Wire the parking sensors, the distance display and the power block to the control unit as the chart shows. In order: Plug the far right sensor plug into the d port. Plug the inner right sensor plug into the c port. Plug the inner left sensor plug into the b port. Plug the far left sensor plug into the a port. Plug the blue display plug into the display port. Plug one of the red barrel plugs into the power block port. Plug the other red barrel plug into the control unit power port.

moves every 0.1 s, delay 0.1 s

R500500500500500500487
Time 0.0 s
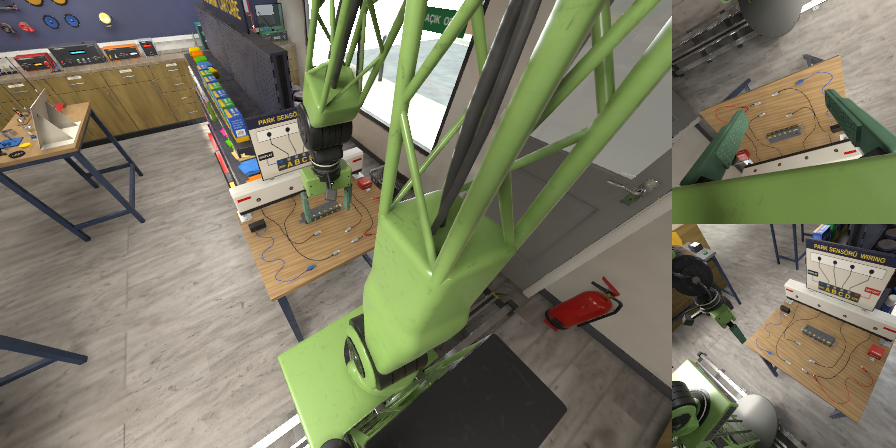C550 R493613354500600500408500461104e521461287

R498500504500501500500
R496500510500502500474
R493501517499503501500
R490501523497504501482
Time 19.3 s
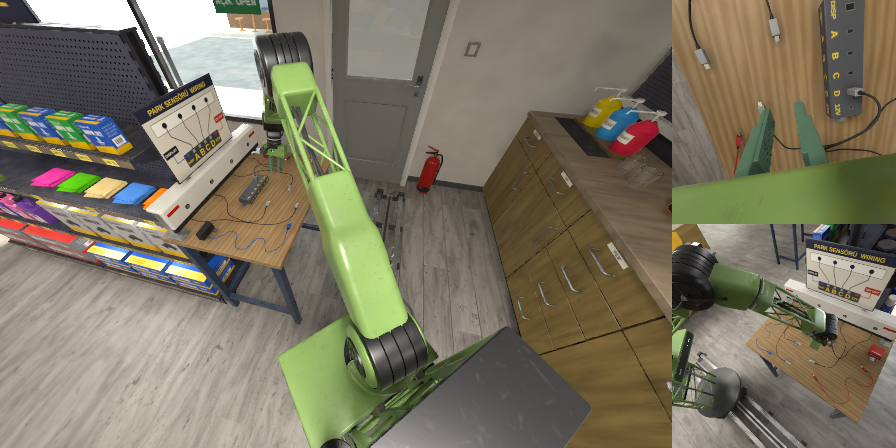C550 R424674481487595473402492519027e468543413

R515515500481497501500
R514515499481498501500
R513515499481498500500
R511515499482498500500
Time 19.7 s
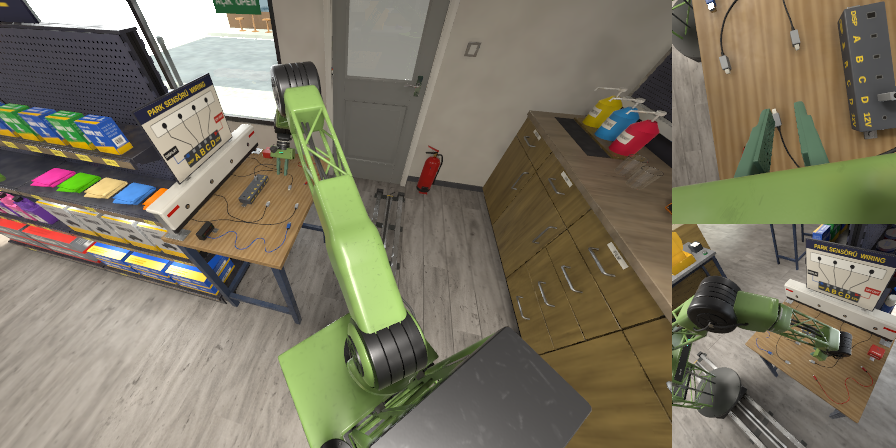C550 R430680481488584447401496517027e471562425

R510515499482498500500
R509514498483498500500
R506515498485498500500
R504514499490499500500
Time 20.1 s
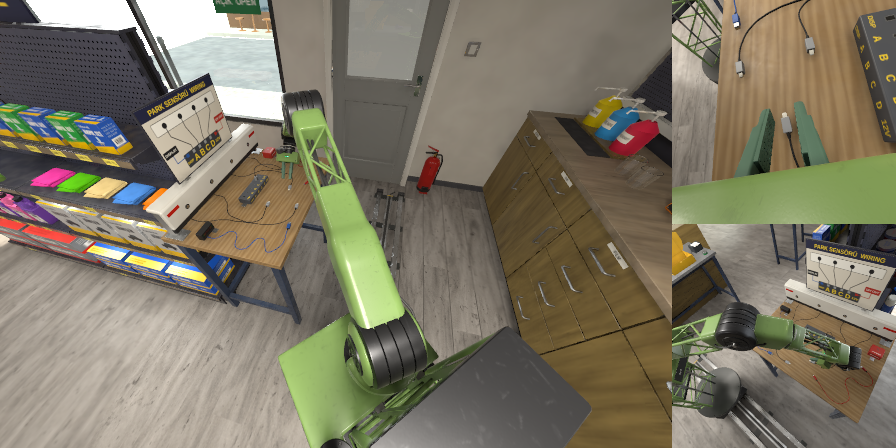C550 R434686480489568427401500514027e472582433

R502515500495500500500
R501511499
R500507500
R500504500
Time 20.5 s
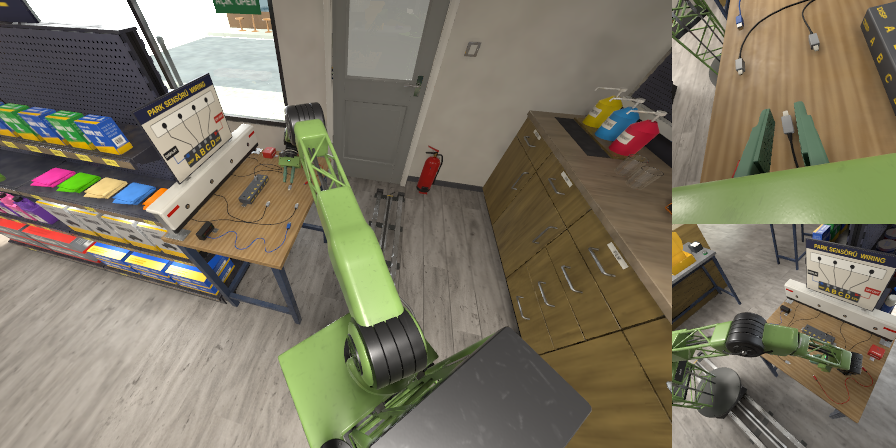C550 R435691480489564424401500514027e472588436

hold
hold
R500501500
R501508501
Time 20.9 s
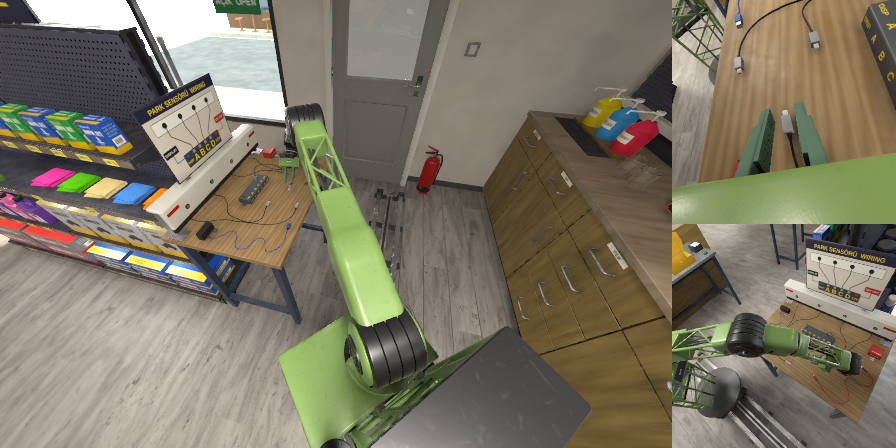C550 R435692480489564424401500514027e472589436

R502515502500499500500
R502516502
R501512501
R501508500
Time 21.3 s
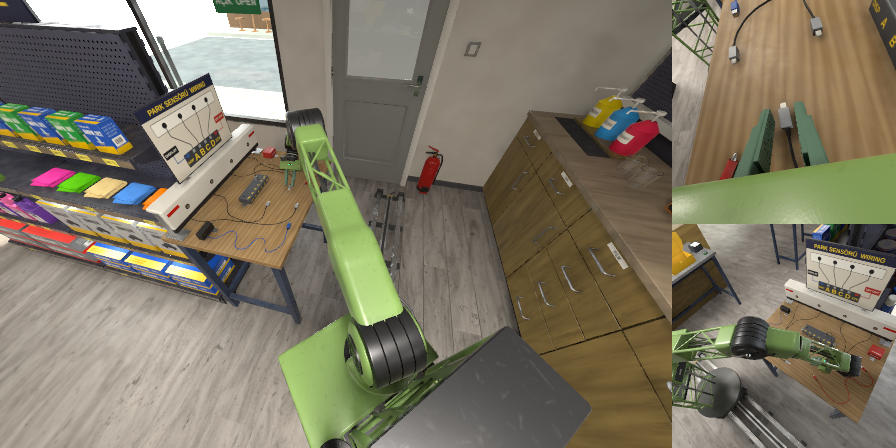C550 R435698481490564424401500513027e472594437

R500505500
hold
R500500500500500500473
hold
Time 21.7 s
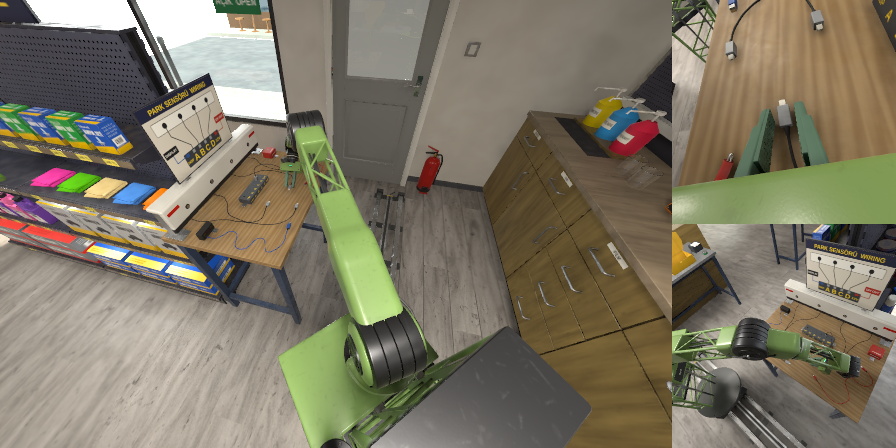C550 R435699481490564424401500513024e472595437

hold
hold
hold
hold
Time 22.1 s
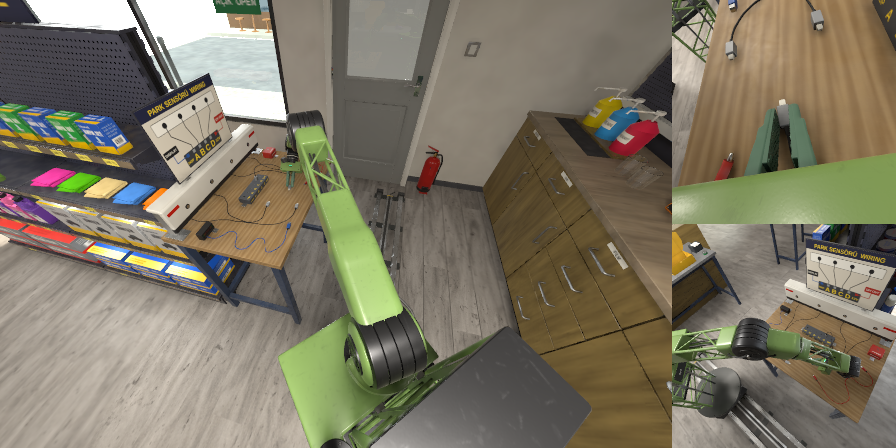C550 R435699481490564424401500513014e472595437

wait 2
R499492500501500500500
R498484500503500500500
R498482500508500499500
R496484501513501499500
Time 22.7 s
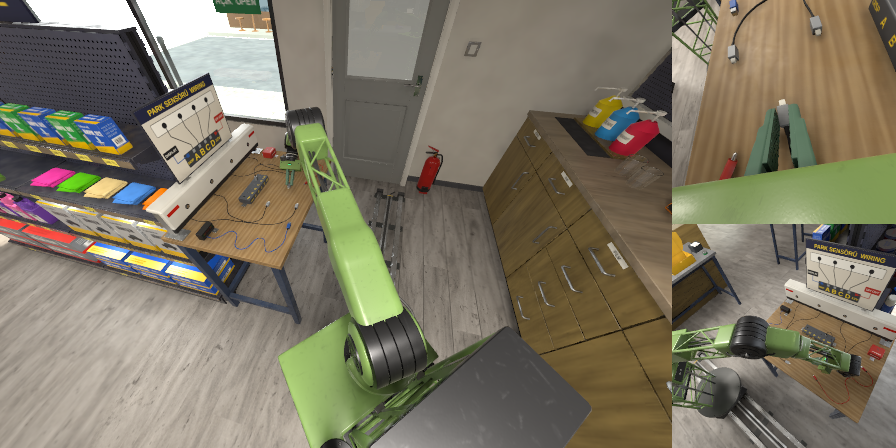C550 R435695481490567427401500513014e472587435

R494483501516501499500
R492483501517501498500
R490484502518502498500
R489484502518502498500
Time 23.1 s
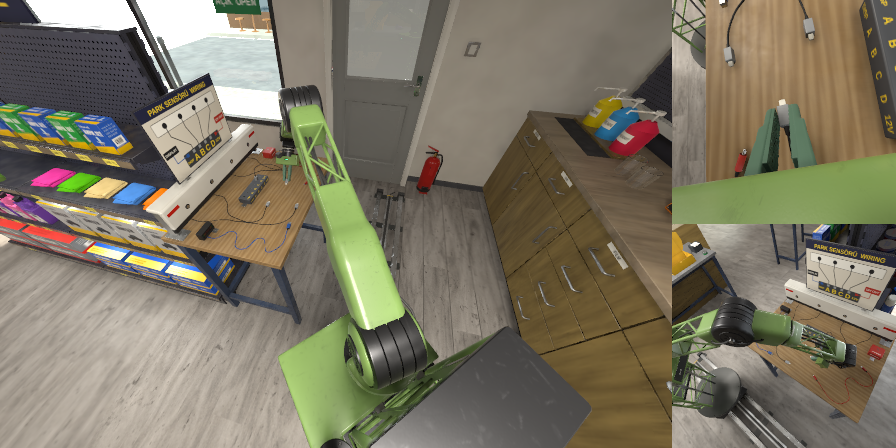C550 R432688481491583445401499515014e470566426

R488483502518501498500
R485485502518501498500
R483487501517502498500
R483488502517502497500
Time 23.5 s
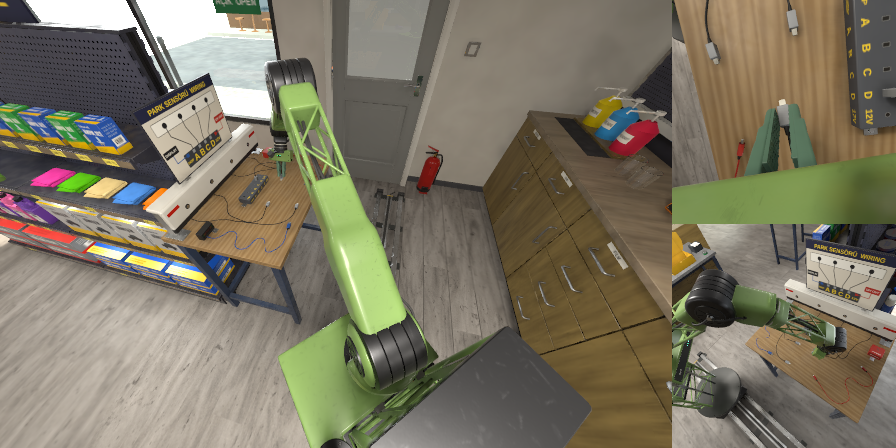C550 R425680482492596472402497518014e466549416

R482489502518501497500
R481490502518501497500
R480491502518502497500
R478493502517502497500
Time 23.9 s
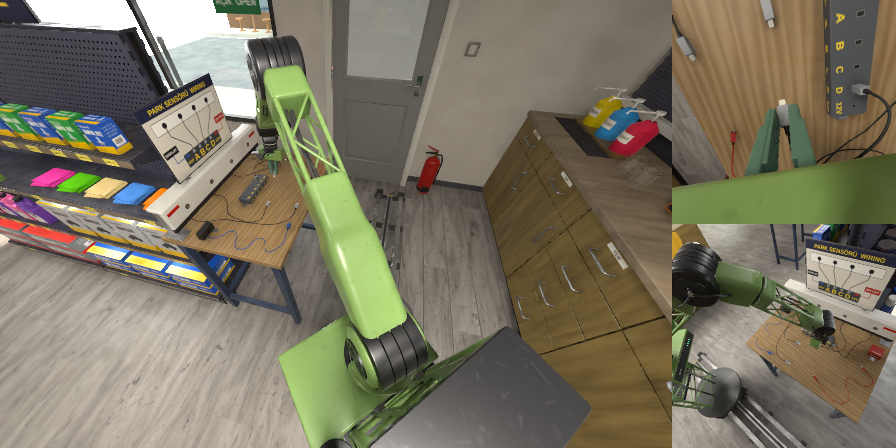C550 R417676483497600499402497519014e459538405

R477494501517502496500
R477495502518502496500
R477497502517501496500
R477499502516501496500
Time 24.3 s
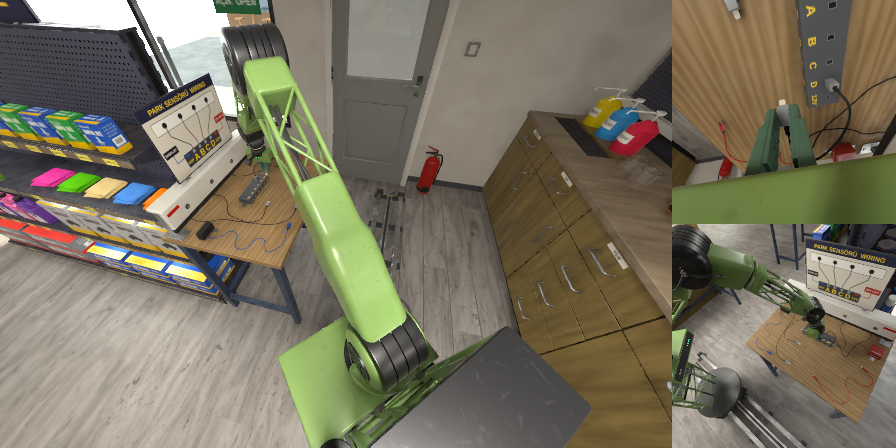C549 R406674484503597524402497521014e450534397

R477502502515502496500
R479503501514502496500
R480506502514502496500
R481509502514502496500
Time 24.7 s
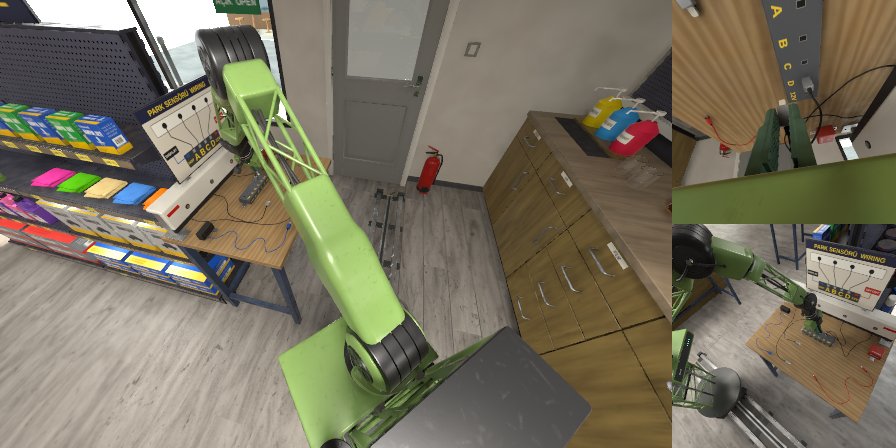C550 R398675485508590542403498523014e439536392

R482511502513502496500
R485514502512501496500
R489518501511501496500
R492518501508501497500
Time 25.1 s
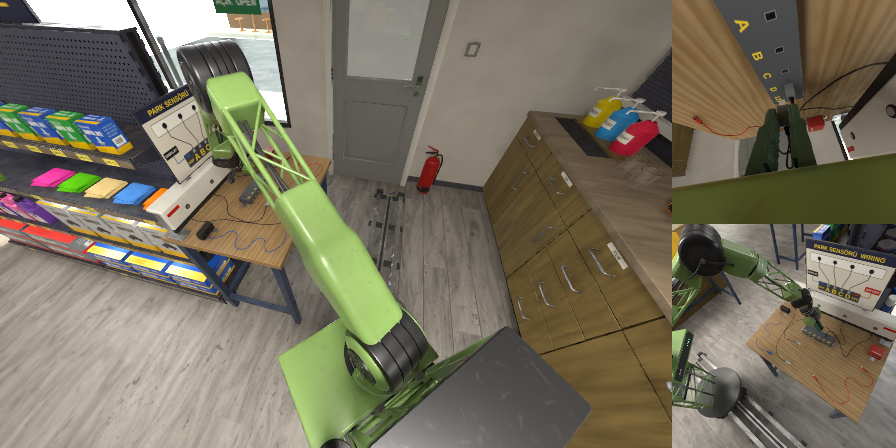C550 R390682485515579559403500525014e429544390

R496515500
R500510500
R500505500
R500503500
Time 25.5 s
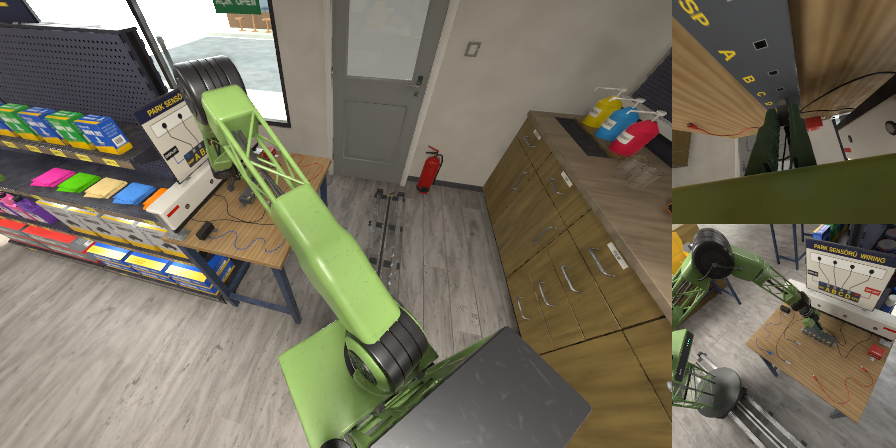C550 R389686485516577562403500525014e426548391

R500502500
hold
hold
hold
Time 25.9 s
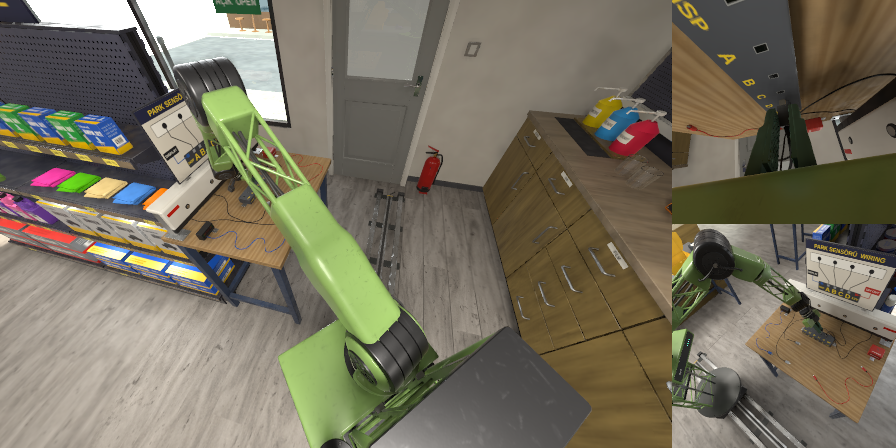C550 R389687485516577562403500525014e426548391

hold
R500504500
R500508500
R500508500
R500506500
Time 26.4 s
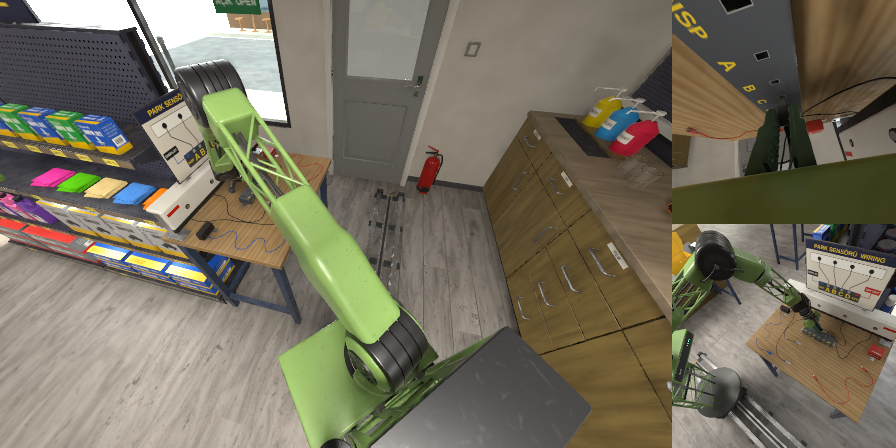C550 R389689485516577562403500525014e426550392

R500506500
R499508500
R500509500
R500510500
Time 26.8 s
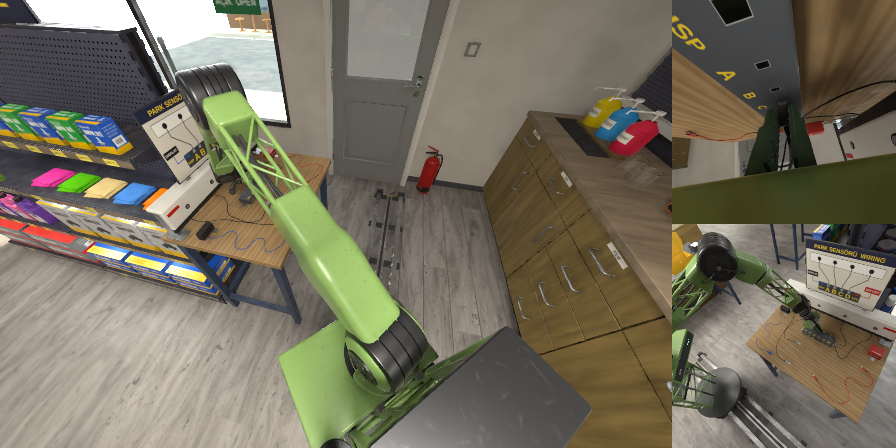C549 R389691486516576562403500525014e425551392

hold
hold
R500502500
R500500499500500500500
